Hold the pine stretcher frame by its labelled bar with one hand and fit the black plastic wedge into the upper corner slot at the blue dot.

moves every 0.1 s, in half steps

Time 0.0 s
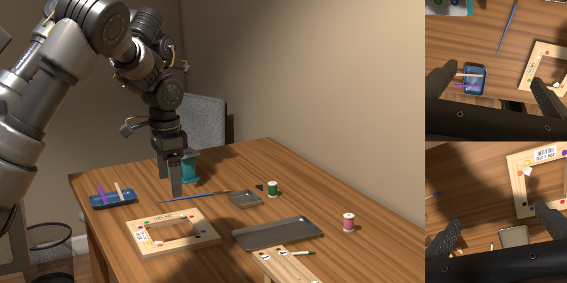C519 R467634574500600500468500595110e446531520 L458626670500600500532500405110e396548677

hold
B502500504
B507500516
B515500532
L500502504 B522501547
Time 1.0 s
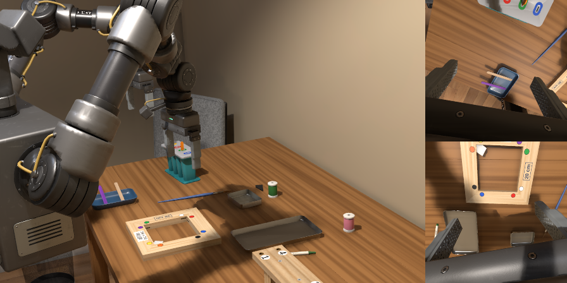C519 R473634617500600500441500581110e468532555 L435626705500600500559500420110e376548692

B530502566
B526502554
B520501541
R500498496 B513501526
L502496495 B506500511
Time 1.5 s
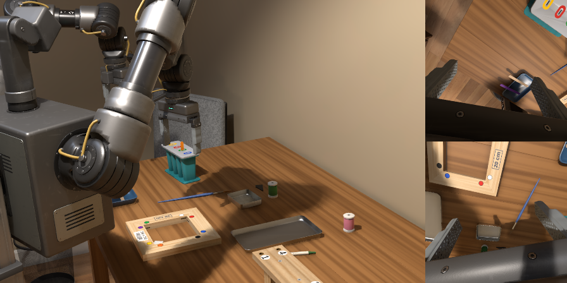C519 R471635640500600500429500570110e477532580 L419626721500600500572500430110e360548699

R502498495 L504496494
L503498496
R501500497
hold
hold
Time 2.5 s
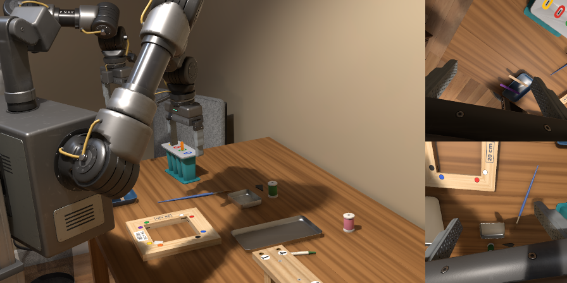C519 R475637643500600504444497582100e480534582 L419626720500600500571500430110e361548699

R569544559519586506460e593574517
R575548566520594508460e591582518
R577548565521596512460e586590516
R573546567520594514472e573588513
R572546565521594516500
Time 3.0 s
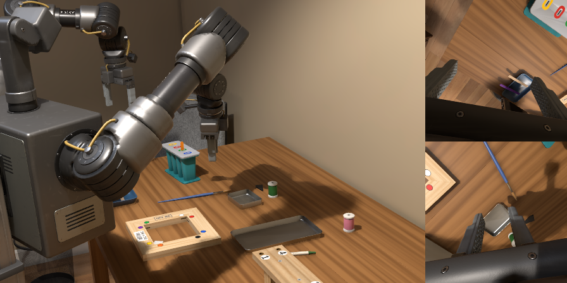C519 R493649659499598520519480596036e500554586 L419626720500600500571500430110e361548699

R576546568521594521500
R576548568521594525500
R576546568523594529500
R572546565521590530500
R572548565523590533500
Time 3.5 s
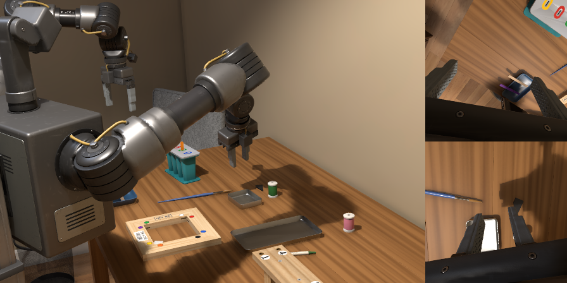C519 R511660675500593536585481549036e511574589 L419626720500600500571500430110e361548699

R569552564522588536500
R560558553521578534500
R544560541517562530500
R525556523511536517500
R508546512505514506500
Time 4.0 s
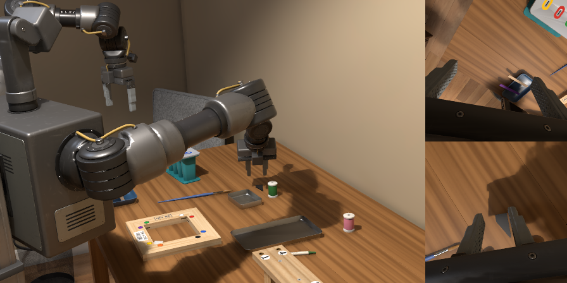C519 R522674685501588548600500499036e515594592 L420626720500600500571500430110e361548699

R499528503
R498510501502500499500
hold
hold
hold
R500504500
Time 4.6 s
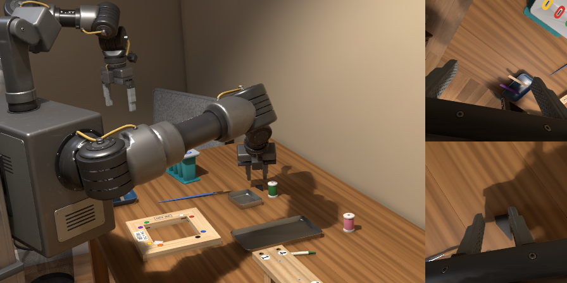C519 R522677685501588548600500498036e515597592 L419626720500600500571500430110e361548699

R502510499
R504514498500502500500
R504512500
R504510500
R503510501
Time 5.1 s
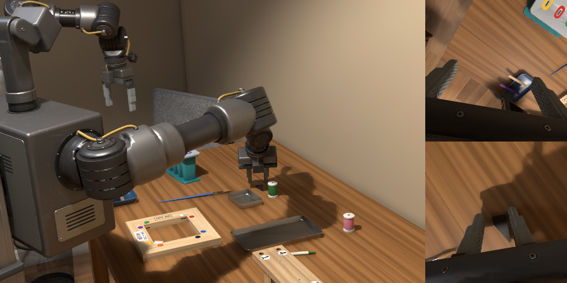C519 R523680685501588548600500497036e515599592 L419626720500600500571500430110e361548699

R503512501500502500500
R503512501
R500510500
R500508500
R500506500
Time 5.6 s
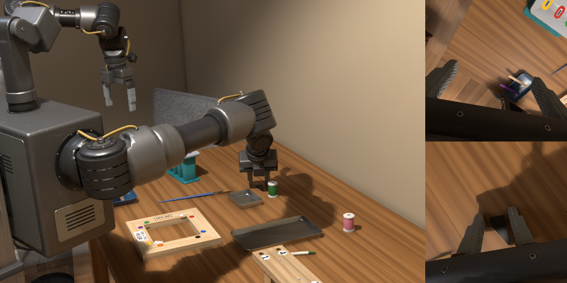C519 R523682685502588548600500497036e515601593 L419626720500600500571500430110e361548699

R500506500
R500508500
R500500500
hold
hold
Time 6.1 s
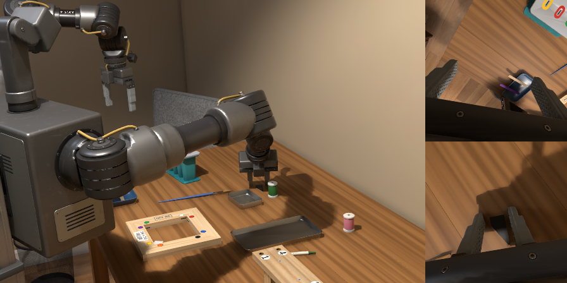C519 R523682685502588548600500497036e515601593 L419626720500600500571500430110e361548699

hold
hold
hold
R500502500500500500493
R500502500500500500464
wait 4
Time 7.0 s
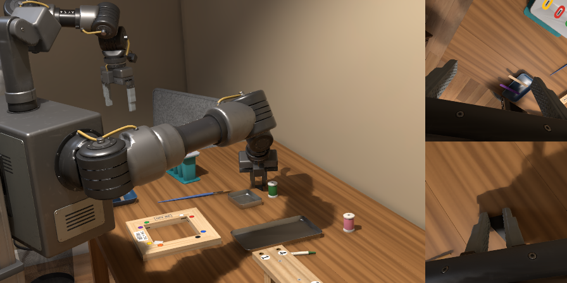C519 R523682685501588548600500497021e515601593 L419626720500600500571500430110e361548699

hold
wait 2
R500478500 L506508475497512499460
R499452498500498500500 L510518448497528499460
R494422492500492500500 L514530420496542497460
R485412478497486499500 L517534403494552496460
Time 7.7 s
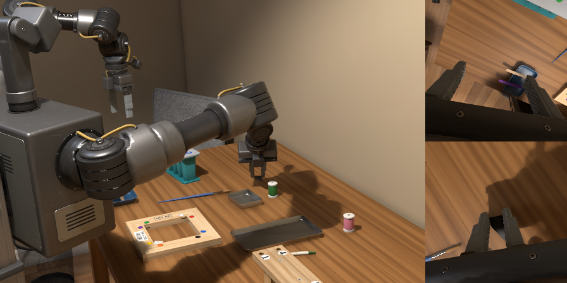C519 R523672684500588548600500500021e516595591 L422630710501600498556498417080e360549699

R467424456495476498500 L519536393493556495473e506506504
R449450433492468497500 L519538390493558495500e514504502
R441476416493462499500 L520538392493556495500e522506500
R435490409493460499500 L522538391493556495500
R433500408494460501500 L522538391494558492500
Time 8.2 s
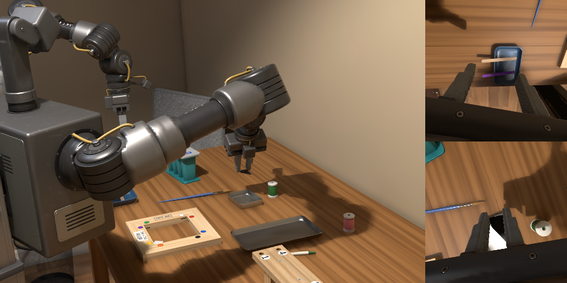C519 R510663667490590542596498528021e522583579 L427639683503600492511492401060e364550700

R433502410494462501500 L520538392494558492500
R433504410495462503500 L519538393494556492500
R431502409496460502500e517484449 L520540392494556492500e561510488
R433504408496460502500 L520540392495556489500e565510483
R433504408499460503500 L519538390495556489500
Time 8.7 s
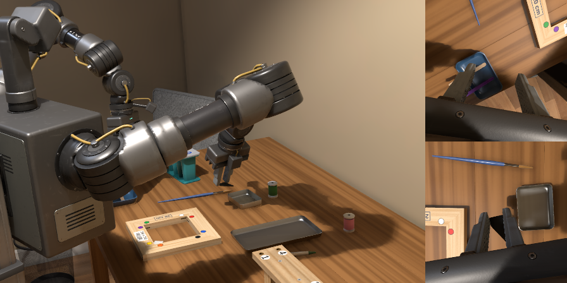C519 R494663645477591534582500557021e527580566 L432649657505599486463489408060e378553698

R433502408499460503500 L518538391495556489500
R433502410500460504500 L521538394495556489500
R433502410500460504500 L521538394496556487500
R433502408503460505500e510500457 L520538392496556487500e585524456
R433502410503462505500 L519538395496554487500e583524450
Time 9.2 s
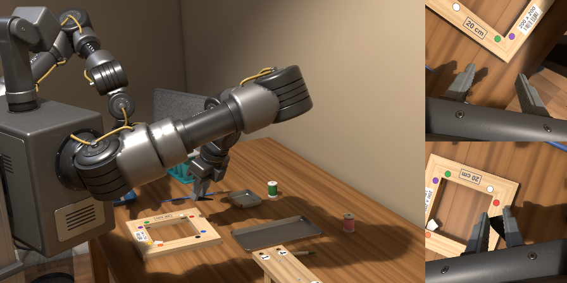C519 R478664623464590526559500581021e530579554 L437658630507598480424492436060e399559690

R433506410504462507500 L519540397496554487500
R438514419504464507500 L517544407497550486500
R449522432504470507500 L514546424497544486500
R468532458502480504500 L510550453497528490500
R484538481 L503548479
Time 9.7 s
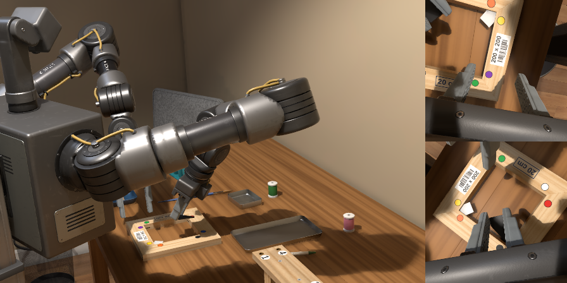C519 R466669606455587519538500592021e533584548 L441670612508597476406500466060e416568679

R495528498 L500532496
R498514501 L498512501500500500500
hold
hold
hold
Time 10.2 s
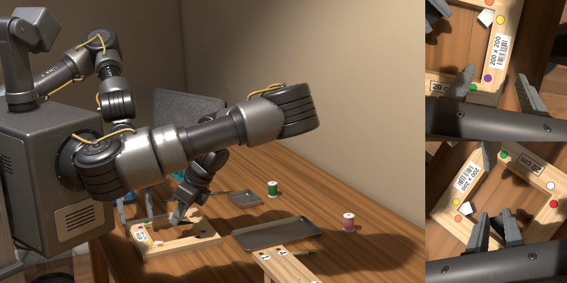C519 R466671606455588518538500592021e533587549 L440672612508597476406500467060e419572679

R504516500500502500500 L500522500
R508532498500504500500e503518501 L500540500
R508538498500504500500 L501548497
R504530500 L502538499e514528497
R500520500 L500526500
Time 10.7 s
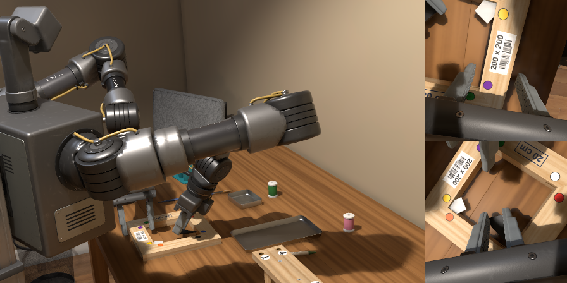C519 R467678606455587519540500592021e534591549 L441681612508597476406500467060e422579678

R498512501 L498516501
hold
hold
hold
L500500500500500500460
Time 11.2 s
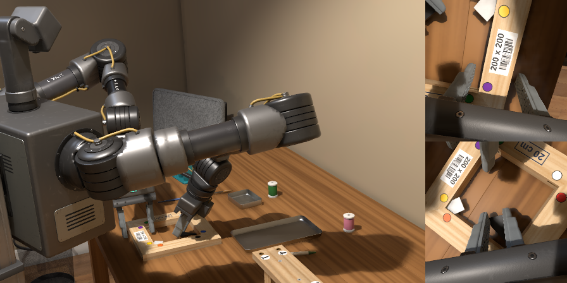C519 R467679606456588519540500592021e534592550 L440682612508597476406500466060e422580678

L500500500500500500460
L500500500500500500460
L500500500500500500460
L500500500500500500490
L500500500500500500490
L500500500500500500490
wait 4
R502500499
R506500499
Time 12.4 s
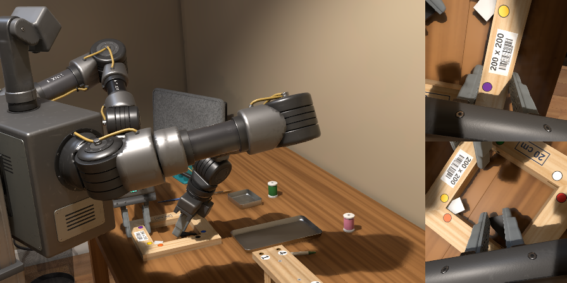C519 R467679606456588519540500592021e534592550 L440682612508597476406500467040e422580678

R511502499
R513500498
R510500497
R506500499500502500500
R502502499
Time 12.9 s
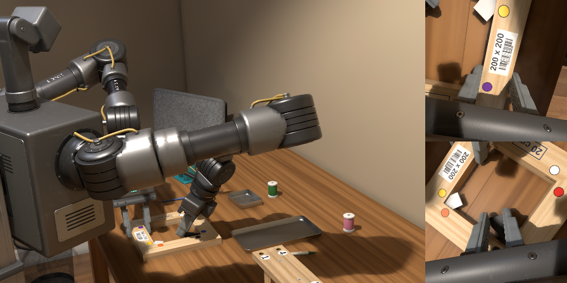C519 R469679606456587519540500592021e534592548 L441682612508597476406500466040e422580678

R503504501
hold
R502504499
hold
R500504500
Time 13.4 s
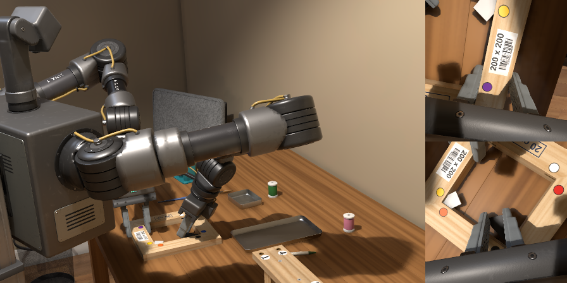C519 R469680606456588520541500591021e534593547 L440682612508597476406500466040e422580678

R502502499
R504500500
R508498498
R511498499
R511498499
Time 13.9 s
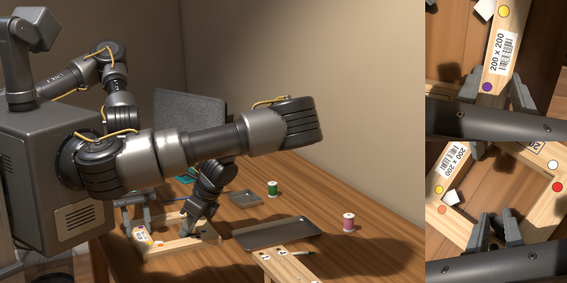C519 R471680606455587520541500591021e535593546 L441682612508597476406500466040e422580678

R513498498
R513498498
hold
L497500499500500500500
hold
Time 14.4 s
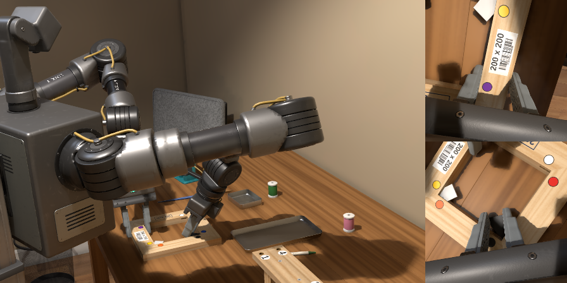C519 R473680605456587520541500591021e535593545 L440682612508597476406500466040e422580678

L500500500
R500500500500500500510
R500500500500500500506
hold
hold
R498500501
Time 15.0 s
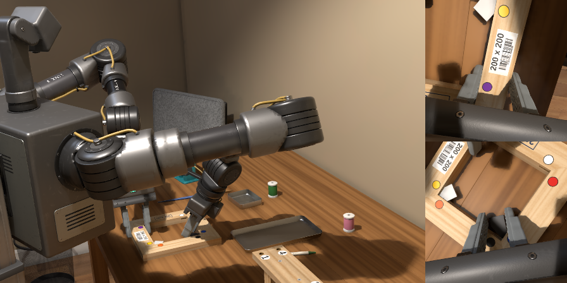C519 R473680605456587520541500591027e535593545 L440682612508597476406500466040e422580678

R492502502
R485502505500496500500
R481504498500478500500
R481504489500458500473
R488504488500464500500
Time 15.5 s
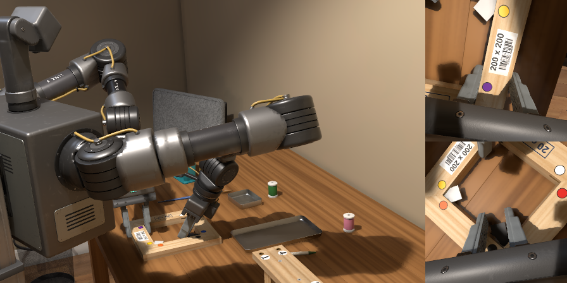C519 R470681605454588513528500596027e534593549 L440682612508597476406500466040e422580678

R493502495500482500500
hold
R500500500
hold
hold
R504500500
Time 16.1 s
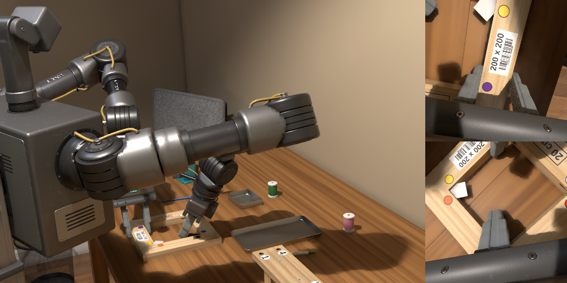C519 R469681604453588510520500598000e534593551 L440682612508597476406500466040e422580678

R509500500
R513500500
R516500501
R518500500 L496500500
R521500501 L491500500
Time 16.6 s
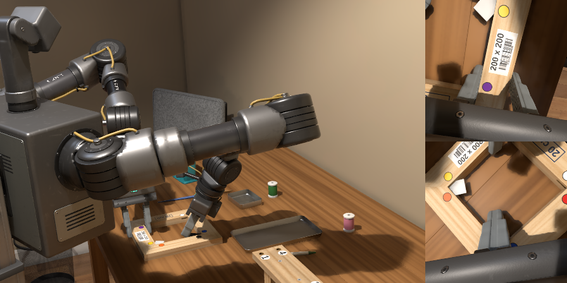C519 R471680604452587510520500598000e534592550 L441682612509596475406500466040e422581679

R521502501e501490493 L487500502
R521502501 L485500501
R523502502 L483500502
R528502502 L479500503
hold
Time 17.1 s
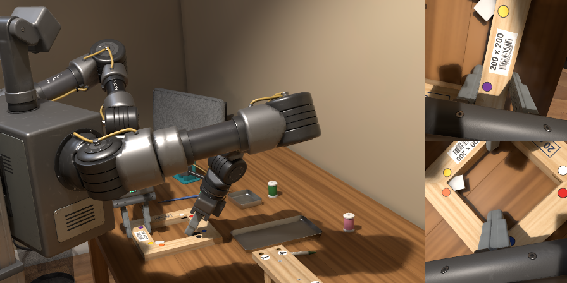C519 R473680605450586509519500598000e534591548 L441682611511596475406501465040e422581679

R524504499
hold
hold
R510508497 L486498503
R496508497 L492498502
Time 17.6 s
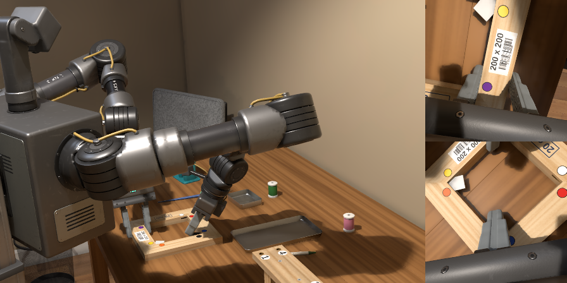C519 R473680605449586510519500598000e534592548 L441682611511596475406502465040e422581679

R487510495 L496500500
R480508496 L497500499502504504520
R486504498
R493500499
hold
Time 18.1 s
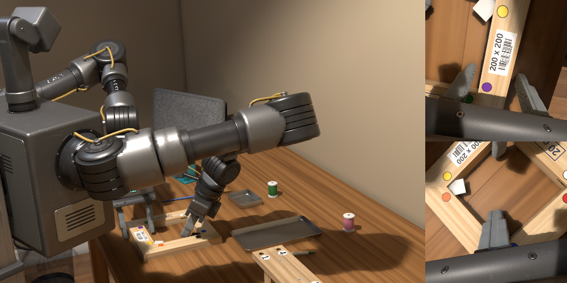C519 R470681604453587510520500598000e534592551 L440682611509597475406500466060e422581679

R497496499 L501496502
R496478500 L499478503
R493454499500500500540 L499454503
R494424501500500500540 L497424504
R496404500500500500540e488432475 L498406505e458414501
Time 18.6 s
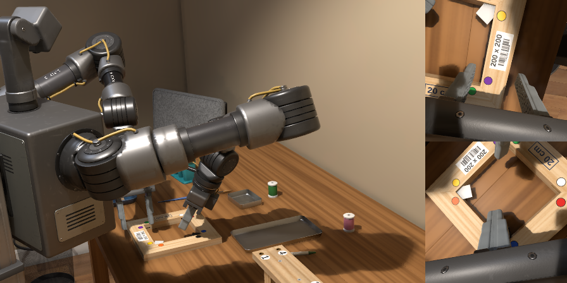C519 R469673604453587510520500598005e533587549 L440674612509597476406500466060e419574679

R498398501500500500540e486428471 L496398506
R499402498500500500531e483434470 L496402506
R499424498e488452475 L497424504
R500446500e489466483 L499446503
R500472500 L501472502
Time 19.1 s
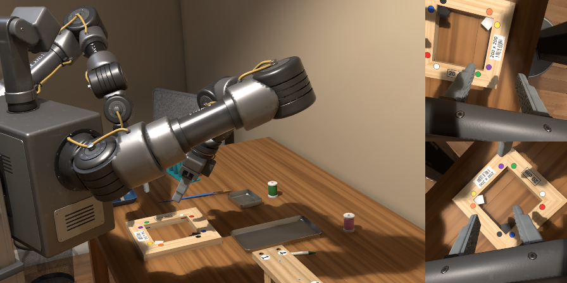C519 R469652604453588510520500598050e530573542 L440654613509597476406500466060e408556679

R501490502 L501490502
hold
hold
hold
hold
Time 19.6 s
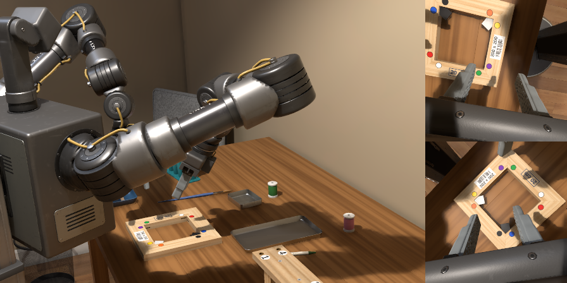C519 R469651604453588510520500598050e530572542 L440652613509597476406500466060e407555679

hold
hold
hold
hold
hold
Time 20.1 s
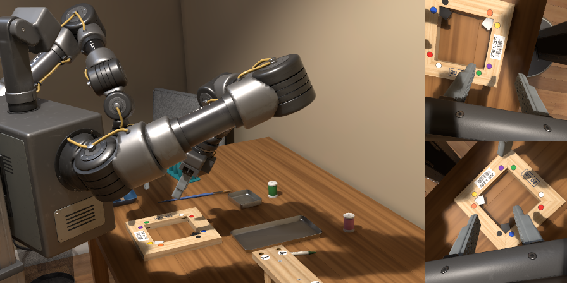C519 R469651604453587510520500598050e530572542 L440652613509597476406500466060e407555679

done
